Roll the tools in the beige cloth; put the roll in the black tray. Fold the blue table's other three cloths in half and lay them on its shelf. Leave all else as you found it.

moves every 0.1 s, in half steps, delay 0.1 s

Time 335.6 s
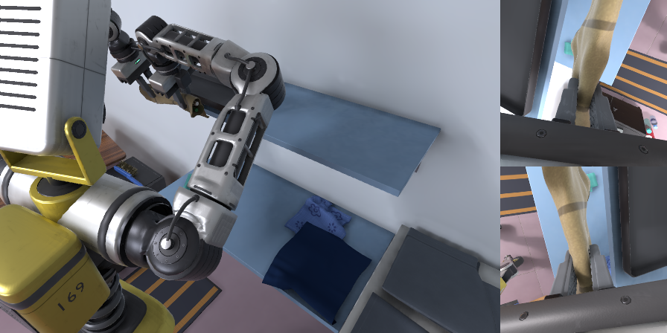C539 R452596444512592537554463575017e500555378 L426596463529593525446537424016e344573438

R510478539510510491500 L520480549512510492500
R509482535509508492500 L517484544509508492500
R508488525509506495500 L512488532506506495500
R506494513506504498500 L507494517
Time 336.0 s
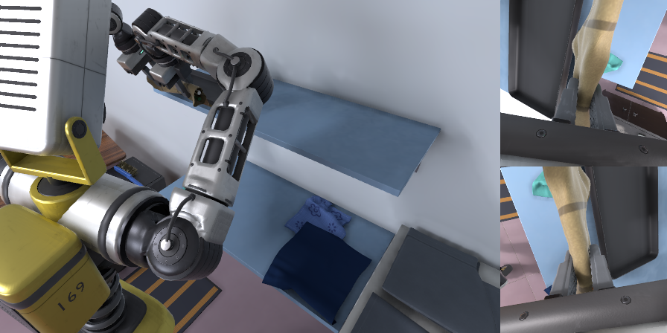C539 R454591452520588542557454568017e495553379 L430592472536589529443546432016e347573439

L502498506501500499500
hold
hold
L500500500
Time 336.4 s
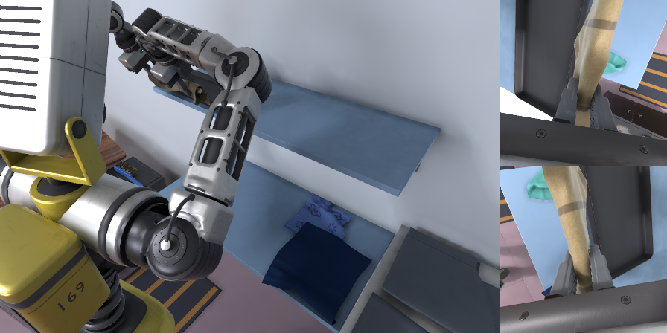C539 R454591453521587544557453567017e494553380 L430591474537588530443547433016e347574439

R500500500
hold
hold
hold
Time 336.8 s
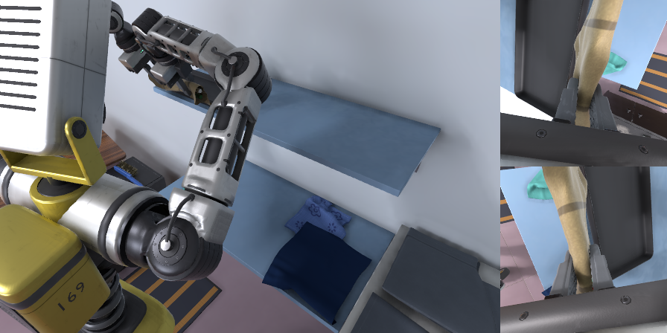C539 R454591453521588544557453567017e494553380 L430591474537588530443547433016e347574439

R501500501 L503500503
R504502504 L505502506
R509504510 L508504509
R510506515 L512506513
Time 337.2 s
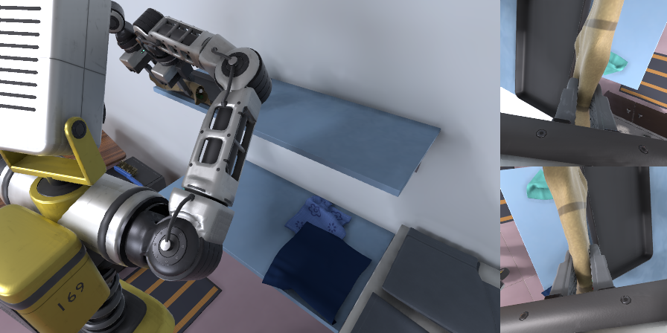C539 R455591454521588544558453567017e494553380 L431591474537588530443547433016e348574439

R513508518 L516508518
R517508519 L517508519e517496504
R519510521 L519508521e515494502
R520510522500500500500 L520508522501500499500
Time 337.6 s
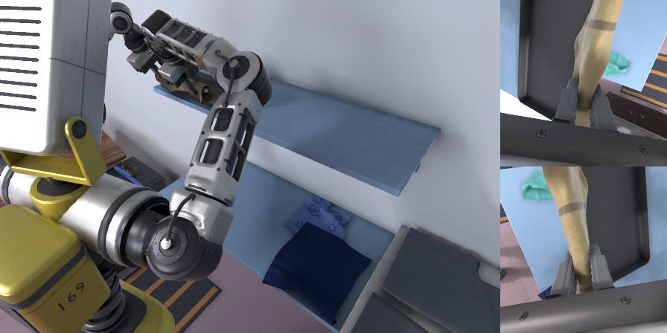C539 R458593458521588543557453567017e494555381 L434593479537588530443547433016e351574440

R517508522 L519508521
R516508521 L519508521
R516508518500500500500 L517506519
R516506518 L516506518
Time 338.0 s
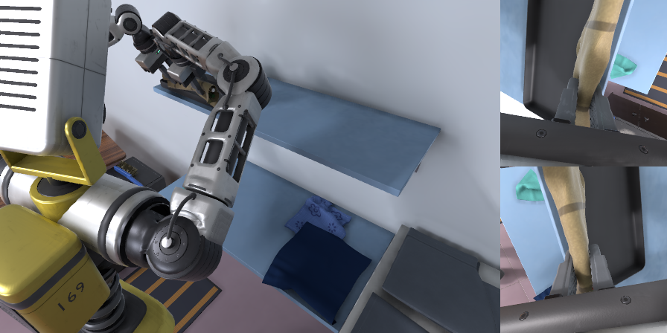C539 R462595463521588543557453567017e494558383 L439595483537588530443547433016e355574442

R516504518499500501500 L515506516499500501500
R515504516 L515506516
R515506516497500503500 L516504515497498503500
R515506516497500503500 L515504516497498503500
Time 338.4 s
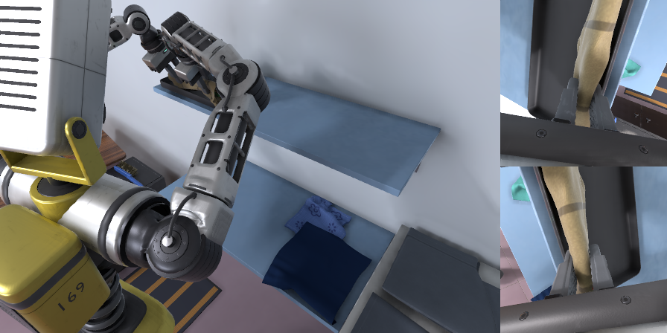C539 R466596467520588542558454568017e494560384 L442596487536589529442546433016e360574443

R515504516497500503500 L516504518497500503500
R515504516497500503500 L516504518497500503500
R515506516496500504500 L515506516497500503500
R515508516496500504500 L515508516497500503500
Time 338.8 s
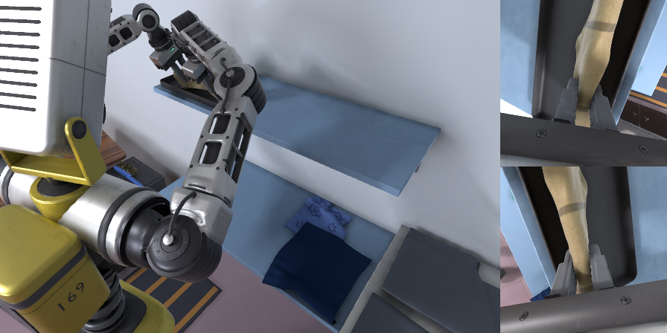C539 R469598471518590539559458569017e492562386 L445597491534590526441542431016e367573443

R515508516497500503500 L515508516496498504500
R515508516497500503500 L515510516496498504500
R515510516496500504500 L515510516497500503500
R512512516496500504500 L515512516497500503500
